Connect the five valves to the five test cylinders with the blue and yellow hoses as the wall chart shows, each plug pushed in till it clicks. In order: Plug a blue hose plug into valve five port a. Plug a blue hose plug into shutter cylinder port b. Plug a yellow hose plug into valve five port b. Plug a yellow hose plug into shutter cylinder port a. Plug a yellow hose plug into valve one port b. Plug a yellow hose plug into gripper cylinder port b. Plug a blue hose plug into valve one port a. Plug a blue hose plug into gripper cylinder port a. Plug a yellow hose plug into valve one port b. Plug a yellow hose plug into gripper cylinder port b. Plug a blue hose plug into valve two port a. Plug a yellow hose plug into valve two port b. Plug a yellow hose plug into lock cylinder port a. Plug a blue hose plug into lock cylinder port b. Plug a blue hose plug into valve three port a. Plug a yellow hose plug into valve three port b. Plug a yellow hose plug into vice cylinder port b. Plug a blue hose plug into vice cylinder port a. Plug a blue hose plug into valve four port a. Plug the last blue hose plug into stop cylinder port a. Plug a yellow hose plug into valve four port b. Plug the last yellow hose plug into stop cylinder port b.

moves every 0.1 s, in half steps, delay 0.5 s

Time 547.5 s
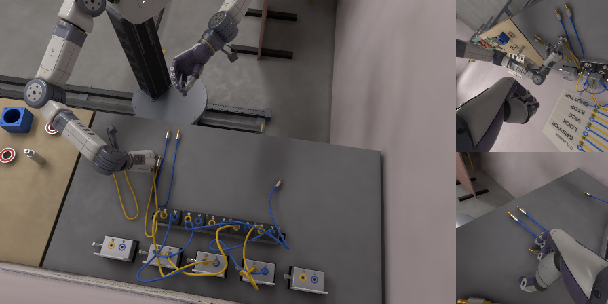C567 R416791364479595524597517518047t515504623i515589624m506543574r490540566l478539559e344739400 L462714387483497401585450487000t514454622i522449626m504451625r487449622l472447609e523691505

R498482466505500478500t500511486i501491490
R497492458506500476500t500509492i501491498
R500502462505500480500t500509497i501490500
R500504470503500486500t501510499i500495500
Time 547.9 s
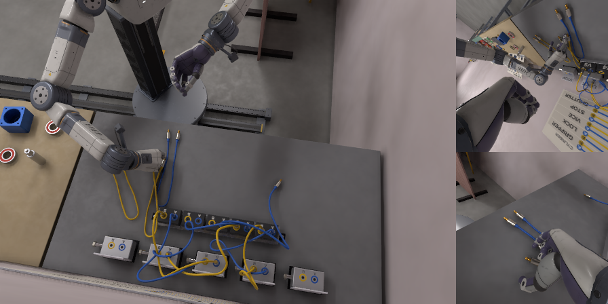C567 R423791365479595524597517518043t516506622i515585621m506543574r490540566l478539559e348741399 L463714387483497401585450487000t514454622i522449626m504451625r487449622l472447609e523691505

R501504484t500503500
R500500494t500501499i501495498m500500498r500501498l501500499
Rt501500500i500498500m500500501r500501500l500500501
R498500500500500500500t501502500m500500501l500500501
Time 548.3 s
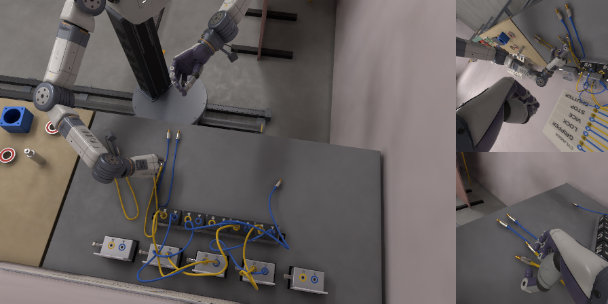C567 R423788358493596528598501518022t516520607i517571608m506543574r490540566l478539559e350742398 L462714387483497401585450487000t514454622i522449626m504451625r487449622l472447609e523691505

R500504502t500502500i500498500m500501500r500499500l501500500
R497514510500498500500t500502500i500499500m500501500r500499500l501500500
R495524522t500502499i501497499m500500499l500500499
R494534526t500501500i500501500m500500501l500500501
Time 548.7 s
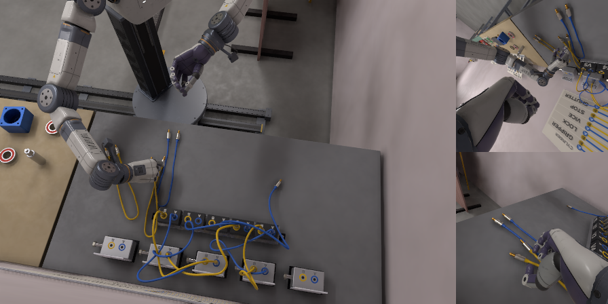C567 R423789355498596529598497518013t517526606i518565607m506543573r490540565l479539559e353743398 L462714387483497401585450487000t514454622i522449626m504451625r487449622l472447609e523691505

R496536524500498498500e481506511
R497532516
R499524508
R500516504
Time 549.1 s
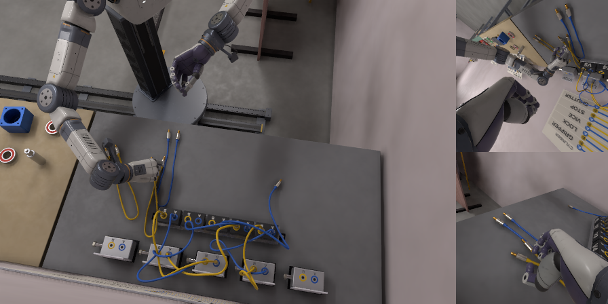C567 R423791356497596529598497519011t517528606i518564607m506544574r490540566l479539559e352744398 L463714387483497401585450487000t514454622i522449626m504451625r487449622l472447609e523691505

Rt500505500i500496501
Rt500504501
Ri501495500
R500506500500500500500t500502501i501495500
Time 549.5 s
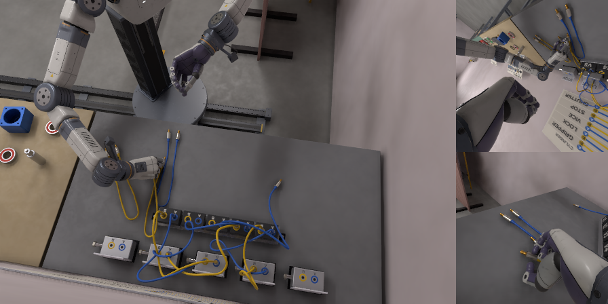C567 R422797360498596528598496520010t517529606i518564607m506544574r490540566l479539560e349745400 L462714387483497401585450487000t514454622i522449626m504451625r487449622l472447609e523691505

Ri500495500
Rt499500500i500498499l500500499
Rt500505497i501493495m500500497r500501498l500500498
Rt501511494i503488492r500500497l501500497
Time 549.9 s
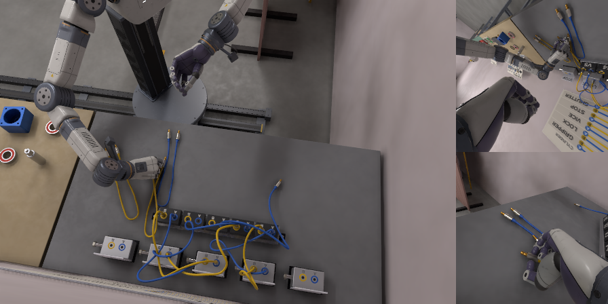C567 R422798361498596528598496520005t518533605i518561608m506544574r490540566l479539560e349745401 L462714388483497401585450487000t514454622i522449626m504451625r487449622l472447609e523691505

Rt501513494i503487492m500500497r500500497
Rt501513494i502486492m500500497r500500497l501500497
Ri501486493m500500497r500500497
R502502502m500500497r500500497l500500498
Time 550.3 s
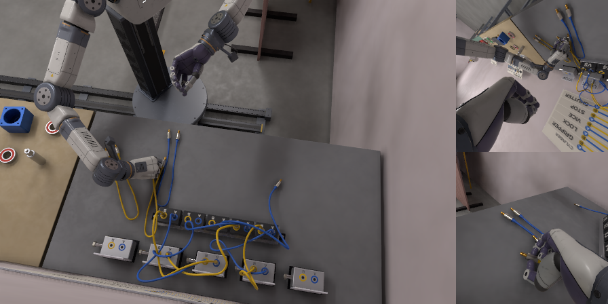C567 R422798361498596528598496520003t518533605i518559608m506544574r490540566l479539560e349745401 L462714388483497401585450487000t514454622i522449626m504451625r487449622l472447609e523691506

R502500502t501513494m500500497r500500497l500500498
R500494500
R500488500m500500497r500501498l500501498
R500480500t500509496i502490494m500500497r500501498l500501498
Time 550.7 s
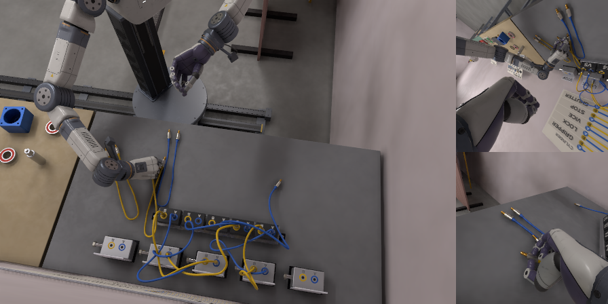C567 R422798361498596528598496520001t518535604i519557607m506544570r490540562l479539556e349746401 L462714387483497401585450487000t514454622i522449626m504451625r487449622l472447609e523691505

R500476500t500505498i501494496m500500497
R500480500m500501498r500501499l500501499
Rl500501499
Rr499501499
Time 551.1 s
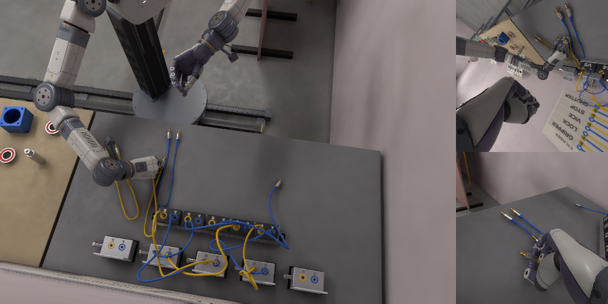C567 R422797361498596528598496520001t518535605i518557608m506544566r490540559l479539554e348745401 L462714387483497401585450487000t514454622i522449626m504451625r487449622l472447609e523691506

hold
R500498500t501507497i502492496r500502499
R502480498t501509496i502490495
R504456496r500501500
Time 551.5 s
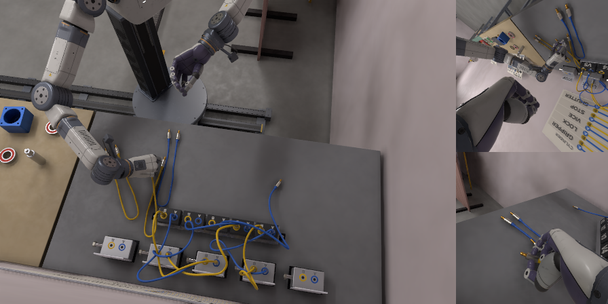C567 R422793361498596528598496520002t518535605i518558608m506545563r490541557l478541552e347744400 L462714387483497401585450487000t514454622i522449626m504451625r487449622l472447609e523691506

R509434489t501510495i502489494
R515422483498500500500
R526420472492500499500
R536426464484500497500
R540442461474500496500
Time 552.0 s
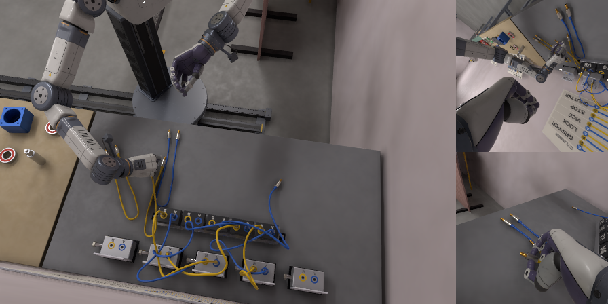C567 R422791361498596528598496520002t518535605i519558608m506545563r490543556l478541551e347743400 L462714387483497401585450487000t514454622i522449626m504451625r487449622l472447609e523691505

R540458463466500494500
R536472468461500492500t502511495i500488494
R532480470461500492500t502510495i500489494l500501500
R530486470459500491500
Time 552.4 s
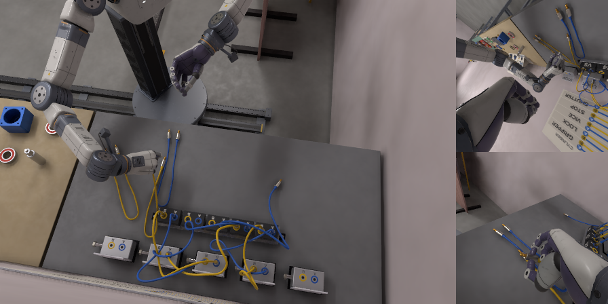C567 R426775356499597525598496520001t518535605i521557608m506545563r490543556l478541551e350739397 L462714387483497401585450487000t514454622i522449626m504451625r487449622l472447609e523691505

R530490470459500491500
R530492472461502492500t502512494i501489493e490498503
R530494472461502492500t501510495i500490494
R530494472459500493500
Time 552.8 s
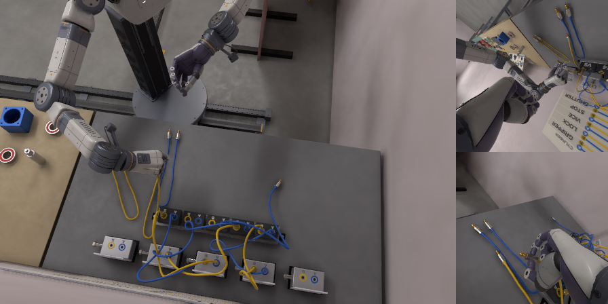C567 R434767348503600501598497521001t518535606i520557608m506545563r490543556l478541551e354737395 L462714387483497401585450487000t514454622i522449626m504451625r487449622l472447609e523691505

R530498474459500493500t501512494i499489493
R530498474461500492500t501511495i502490495
R528500472461500490500
R530500470461500490500
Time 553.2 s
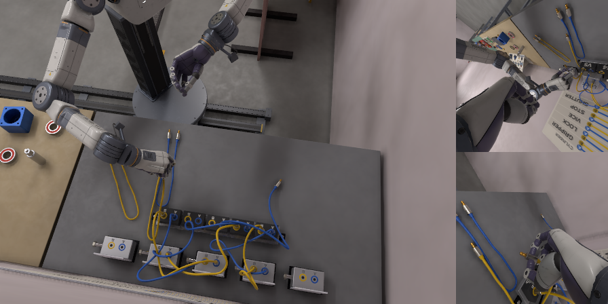C567 R440765341508596474598498521001t519534606i522557608m506545563r490543556l478542551e353737395 L462714387483497401585450487000t514454622i522449626m504451625r487449622l472447609e523691505

R530500470461500492500i502489493
R532502470461500492500t500511494
R534504468459500493500i502490494
R536504466459500493500i502489494
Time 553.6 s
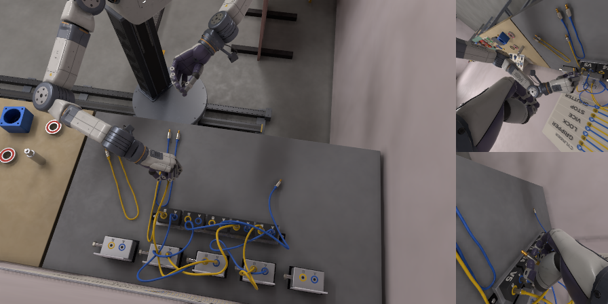C567 R447764334513585448598498522001t519535606i518557608m506545563r490543556l478542551e352739396 L462714387483497401585450487000t514454622i522449626m504451625r487449622l472447609e523691505

R538504462459500493500i502490494
R543504455461500492500t500513493i502488493
R551502447466500494500t501515492i503486492
R560500434478500495500t501517490i501484489
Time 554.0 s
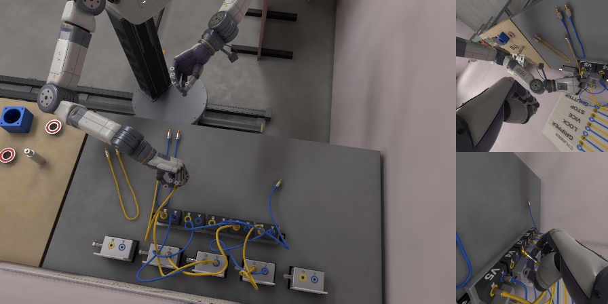C567 R453764327517567428598498522001t519535606i518557608m506545563r490543556l478542551e354742397 L462714387483497401585450487000t514454622i522449626m504451625r487449622l472447609e523691505

R566504430t502519488i498483487
R551528445t503521487i503481486
R532554468t503522486i504480486
R523556481
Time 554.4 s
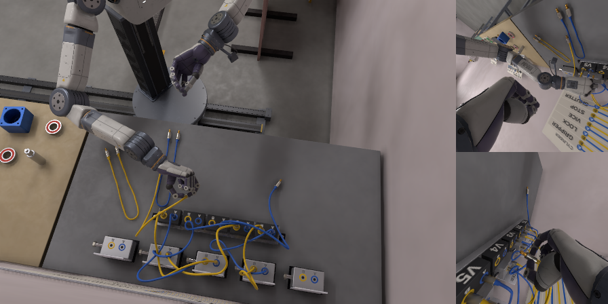C567 R462764318520544412598499522001t519535606i524556608m506545563r490543556l478542551e360748398 L462714387483497401585450487000t514454622i522449626m504451625r487449622l472447609e523691505

R527538480
R529518480t501520487i504482487
R527506484t501516490i503485490m500500499r500501499l500500499
R515500491t500512493i502489493m500501499
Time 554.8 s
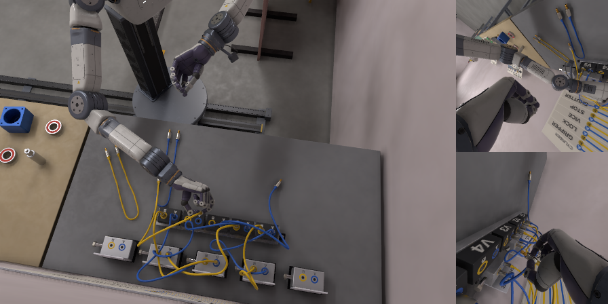C567 R473767305521537410598500522001t519535606i519557608m506545563r490543556l478542551e377747395 L463714387484497401585450487000t514454622i522449626m504451625r487449622l472447609e523691506

Rt500510494i502490494
hold
Rm500500501
hold
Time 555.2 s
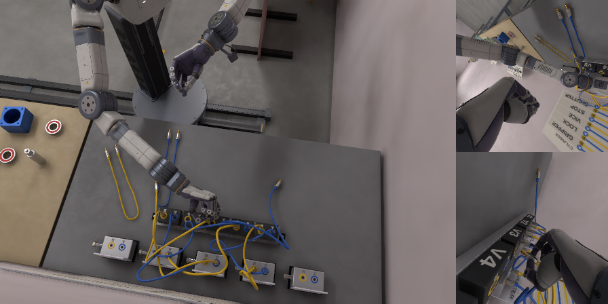C567 R479774302521537410598500522001t519535606i519557608m506545563r490543556l478542551e386746395 L462714387483497401585450487000t514454622i522449626m504451625r487449622l472447609e523691506

R502500498496500502500
R504504494488500505500
R503508492484500505500
R502512496
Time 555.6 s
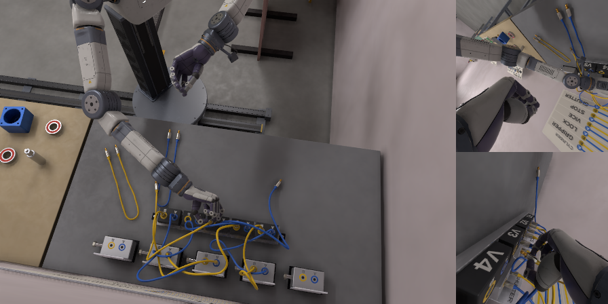C567 R480774301521537410598499522002t519535606i520557608m506546562r490544555l478542550e389745395 L462714387483497401585450487000t514454622i522449626m504451625r487449622l472447609e523691505

R500510500
R500510502
R500510502
R500510504
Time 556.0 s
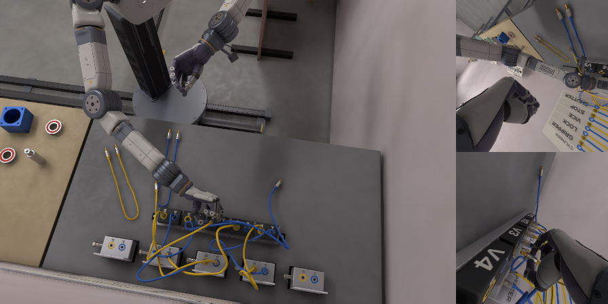C567 R480774300520533408598503522002t519535606i520557608m506546563r490544555l478542550e390745395 L462714387483497401585450487000t514454622i522449626m504451625r487449622l472447609e523691505

R500508502t501512494i501489494m500499500r500499500l501500501
R500504500t500511494i500490494
Rt501513493i500488492
R498504500500500502500t501515492i500486491
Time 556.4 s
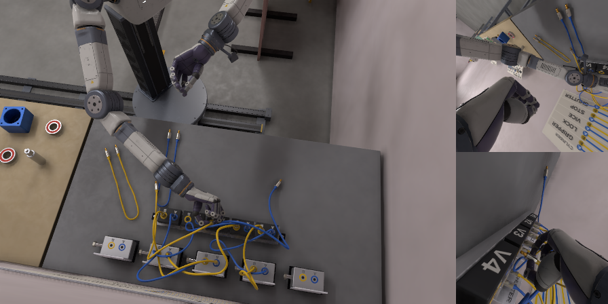C567 R480776300520531407598504522002t519535606i520557608m506546563r490544555l478542550e390746395 L462714387483497401585450487000t514454622i522449626m504451625r487449622l472447609e523691505

Rt501512494i502490494
Rt501511495
hold
R500502502504500500500i502491495
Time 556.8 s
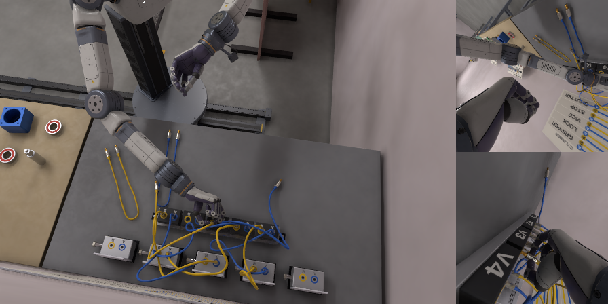C567 R481778300520531407598504522001t519535606i519557608m506545563r490543555l478542551e391746396 L463714387483497401585450487000t514454622i522449626m504451625r487449622l472447609e523691506

R500506506510500501500
R501510508512500503500t501511494i502490494
R500516506508500503500t501513492i502488492
R500520504t502516491i503486491
R498524502t502517490i502483489
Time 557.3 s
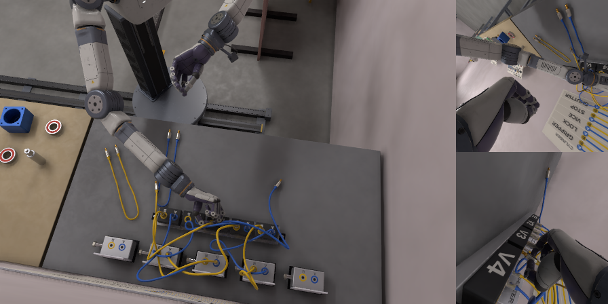C567 R480778300519531407597504522001t519534606i518557608m506545563r490543556l478542551e391747396 L462714387483497401585450487000t514454622i522449626m504451625r487449622l472447609e523691505

R496526500t503519488i500481486
R498528498t505520487i504480486
R498530498
R498534500
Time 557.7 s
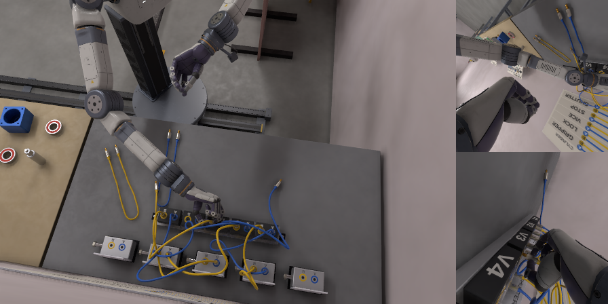C567 R480779301519537409597504522001t518535606i520557609m506545563r490543556l478542551e391746396 L462714388483497401585450487000t514454622i522449626m504451625r487449622l472447609e523691505

R498532500
R498528500
hold
R498528498
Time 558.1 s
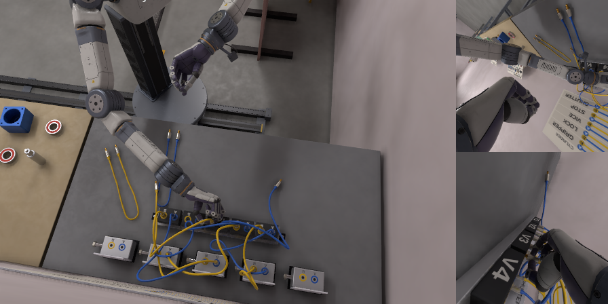C567 R480780302519537409597503522001t516535606i519557608m506545563r490543556l478542551e392747396 L462713388483496401585449487000t514454622i522449626m504451625r487449622l472447609e523691505

Rt504519488
hold
hold
R498514500
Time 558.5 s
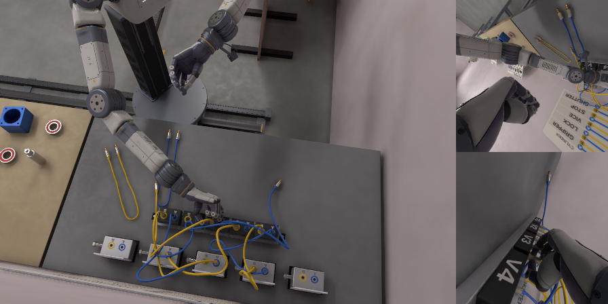C567 R480782302519536409598503522001t516535605i518557608m506545563r490543556l478542551e392747396 L462713388483496401585449487000t514454622i522449626m504451625r487449622l472447609e523691505

R498502500t503514493i503485491
R500500500t501505498i501494497
R500500500t500499500i500501500
Rt499496501i499503500
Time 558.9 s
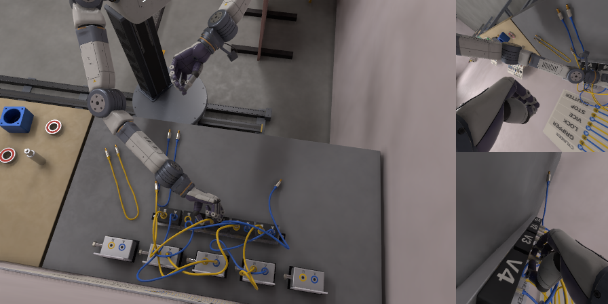C567 R480782302519536409598503522001t516535605i518557608m506545563r490543556l478542551e393747396 L462713388483496401585449488000t514454622i522449626m504451625r487449622l472447609e523691505

Rt499495501i499505500
R500500498t500493500i499507499m500499505r500498504l501498502
Rt501497500i499505499m500499506r500499503l500499503
Rt502500500i500502500m500500506r500498506l501498505
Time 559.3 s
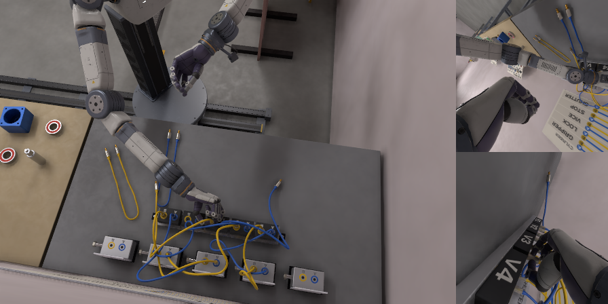C567 R480782302519538409597504522001t516535606i519557609m506545563r490543556l478542551e391747396 L462714387483497401585450487000t514454622i522449626m504451625r487449622l472447609e523691506

R500498504t500495500i499506500m500500506r500499504l500499503
R497494516t499485505i498517506m500500505
R494486534502500500500t499482513i498524516m500500504r500500502l500500502
R489472551508500501500t499477516i499524515r500500502
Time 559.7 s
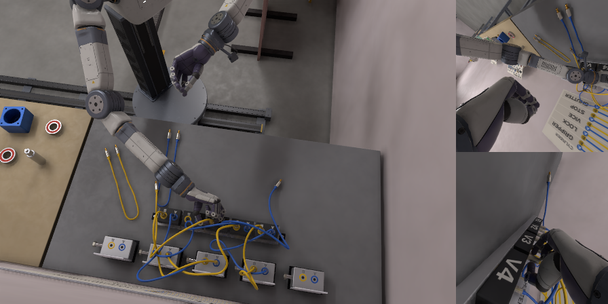C567 R480782302519537409597504522009t516529606i518563608m506544564r490542556l478542551e391747396 L462714387483497401585450487000t514454622i522449626m504451625r487449622l472447609e523691506

R484456561514500501500t502482511r500500502
R478440564524502504500t501489505r500500502l500500502
R476434562534502506500t500496501r500500502
R469430550539500508500
